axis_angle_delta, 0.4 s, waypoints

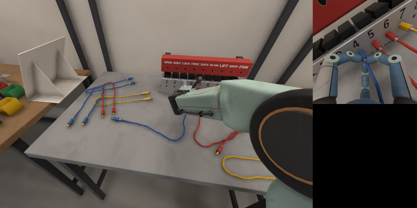R 674 122 918, 88 -26 -40, -47 -48 -74, 9, tips 0 -16 133, 10 7 132, -8 6 132. Base. Camera 91 222 1318, 75 11 -66, 14 -99 0

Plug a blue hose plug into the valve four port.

position: 0.0 -0.2 0.0; rotation: 0.09 0.24 -0.97 0.3; gripper: 0.0; thumb: 0.0 0.5 -0.3; index: -0.8 -0.6 -0.5; middle: 0.8 -0.5 -0.6
base: 0.0 0.0 0.0
